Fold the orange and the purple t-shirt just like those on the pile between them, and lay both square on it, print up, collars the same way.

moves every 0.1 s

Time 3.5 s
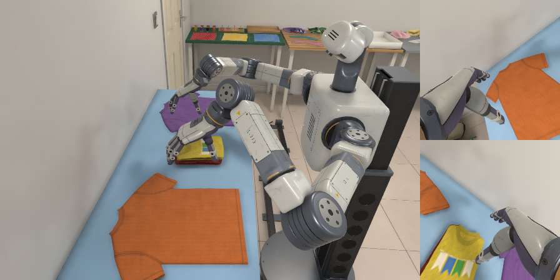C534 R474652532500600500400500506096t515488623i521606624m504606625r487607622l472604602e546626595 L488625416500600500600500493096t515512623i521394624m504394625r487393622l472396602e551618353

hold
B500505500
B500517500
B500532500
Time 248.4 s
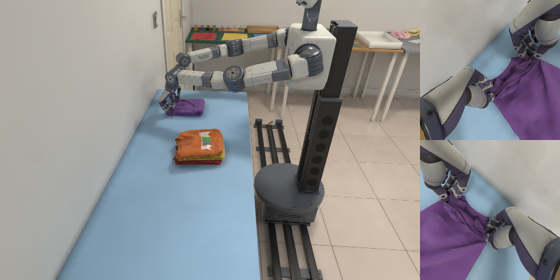C534 R450696659529595489405528487001t516542622i521557625m504558624r487554622l472556609e535633698 L446695624531595505590472467000t516457623i521443625m504446624r488449622l472447609e528635581

hold
hold
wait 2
L500500499
hold
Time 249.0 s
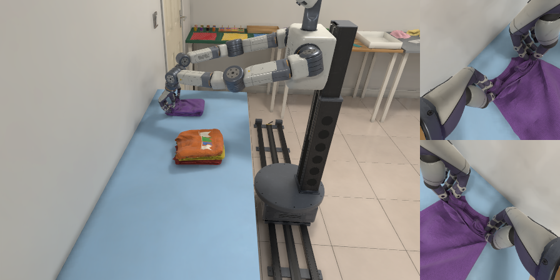C534 R450695659529595489405528487001t516542622i521557625m504558624r487554622l472556609e535633697 L446695624531595505590472467000t516457623i521443625m504446624r488449622l472447609e528635580

hold
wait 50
R500501500499500501500 L500502500500500501500
R500503500499500502500 L500503500501500502500
R500503501500500503500t500504499i500496499m500499500r500501500l500501500 L499503499501500503500t500495498i500505498m500499500r500498500l500498500
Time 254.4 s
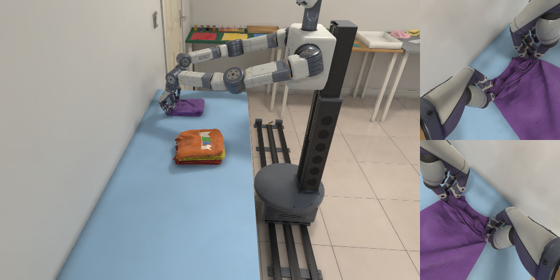C534 R450696659527596488404526487001t516542622i521557625m504558624r487554622l472556609e536633699 L446696624529596505591474467000t516457623i521443625m504446624r488449622l472447609e528636579

R499502500500500504500t500495501i500502500m500503501r500506500l500506500 L498503500501500504500t500505501i500499500m500495501r500493500l499492500
R498502501499500506500t499490502i500505501m500505501r500508500l500508500e503501514 L498502499502500506500t500511502i500495500m500492501r500490500l500492500
R498501502499500507500t499488502i500507501m500507501r500508500l500509500 L498500499503500507500t500512502i500494501m500493501r500490500l500493500
R497499502499500507500t500490501i500506500m500505500r500507500l500507500 L497499499503500507500t500511501i500493500m500493500r500492500l501492500
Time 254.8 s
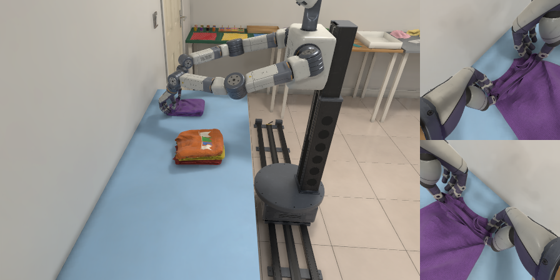C534 R449697660519597488402517487017t515531624i521563626m504564626r487563622l472565609e537634704 L445697624521597508593483466015t515468625i521438626m504438625r488438622l472438609e529640572

R496499501499500507500i500505500m500504500r500506500l500505500 L495498500502500506500r500494500l501493500
R495499502498500507500t500496500m500503500l500504500 L494499500502500506500t500505500i500496500m500495500r500495500l500493500
R494498502498500507500t500497500i500503500m500504500r500504500l500504500 L494498499502500507500t500504500i500496500m500496500r500495500l500495500
R493496502499500508500 L494496499503500507500m500497500
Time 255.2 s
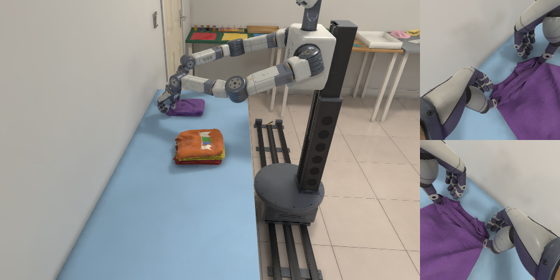C534 R446696660509599486401507486027t515526624i521568625m504568625r487569622l472571609e538635708 L442696624512599511594493466027t515474625i521433625m504432625r488432622l472430609e530642568

R493494502499500508500t500497500i500503500m500502500r500502500 L493494499503500507500t500503500i500497500m500497500r500497500l500497500e501501489
R494491502499500507500t500498500r500501500 L493491499503500507500
R494487503499500507500t500498500m500501500r500501500l500501500 L494488499502500507500
R495482502499500506500r500501500 L495483499502500506500i500499500
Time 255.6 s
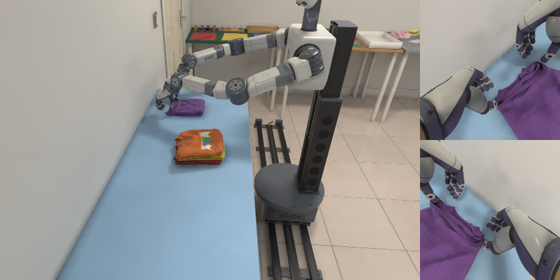C534 R443692661499599485401497486031t515524624i521570625m504570625r487570622l472572609e540635712 L439692624502599514594503466031t515476625i521430625m504430625r488429622l472428609e530643564

R497478501499500505500t500498500i500501500m500502500r500502500l500502500 L497479498502500505500t500502500i500498500m500499500r500499500l500499500
R500474502499500504500 L499473498502500504500
R503473502500500503500e502488513 L502472498t500501500i500499500m500499500l500499500
R502481502e502490509 L502481499
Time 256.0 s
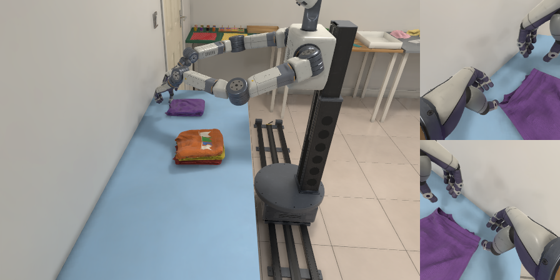C534 R443681662493599484401491486034t515522624i521571625m504571625r487572622l472574609e541632717 L439681623497599516594508466034t515478624i521429625m504429625r488429622l472427609e530641559

Re501495503 L501493500
R500501500 L500500499500500500500
hold
L500501500
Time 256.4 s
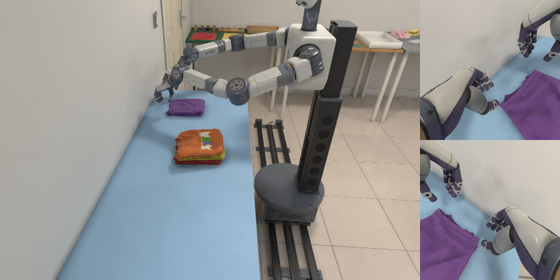C534 R443681662494599484401491486034t515522624i521571625m504571625r487572622l472574609e540631717 L439681623497599516594508466034t515478624i521429625m504429625r488429622l472427609e530640558

hold
hold
R500500500
hold
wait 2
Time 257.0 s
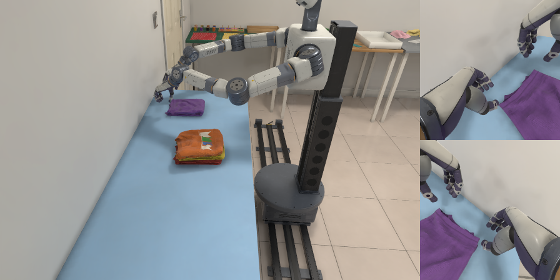C534 R443681662494599484401491486034t515522624i521571625m504571625r487572622l472574609e540631717 L439681623497599516594508466034t515478624i521429625m504429625r488429622l472427609e530640558

R502499500 L501499499
R505498499i500501500m500501500l501501500 L503499497r500499500l500499500
R508498497500501500500 L505498495
R511498495t500499500i500502500r500501500l500501500 L507497494t500501500m500499500
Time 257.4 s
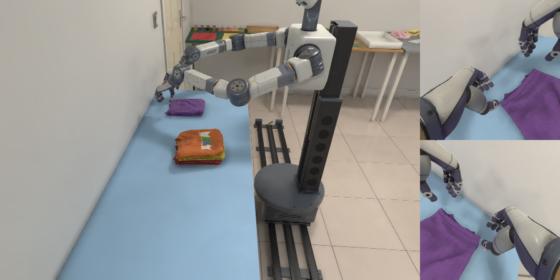C534 R445680661493599484401491487035t515522624i521572625m504572625r487572622l473574609e541630719 L440680622497599516594508466034t515478624i521429625m504429625r488428622l472426609e531641557

R514498494501502500500l500501500 L508495492500501500500
R517498493502502500500t500498500m500501500r500502500l500502500 L511495491i500499500l500499500
R518498492502502500500 L513494490
R519499491501502500500t500498500i500501500m500502500r500502500 L515495488500501500500t500501500i500499500m500499500r500499500
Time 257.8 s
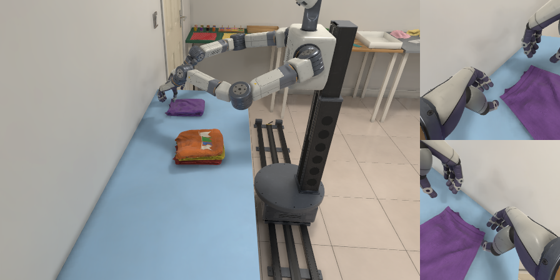C534 R452679658493599487401491490038t515520624i521573626m504573626r487574622l473576609e543630722 L445678618497599516593509465036t515478624i521428625m504428625r488428622l472425609e533642550

R519499491501503500500 L515495488
R520500490502503500500t500498500i500502500m500502500l500501500e502497505 L516495488500501500500t500501500i500499500r500499500l500499500
R521500489502503500500r500501500 L517493488500501500500
R522501488502502500500t500498500i500502500m500501500r500502500l500502500 L518494487t500501500i500499500m500499500r500499500e508497478
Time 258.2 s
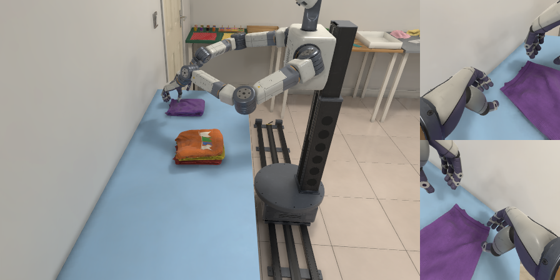C534 R461679654491599489401491494042t515519624i521575626m504575626r487575622l473577609e544630724 L452675613497599516593509464037t515479624i521427625m504427625r488426622l472424609e536643541

R523502486502503500500 L519494486499502500500
R525503485503503501500t501498500i500502500m500502500r500502500l500502500 L521493485t500502500i500499500m500498500r500498500l500498500
R525503484503503501500i500501500 L524493484499502500500i500499500m500499500
R525505484503503501500i500501500l500502500 L526492482500502500500t500502500i500498500m500499500
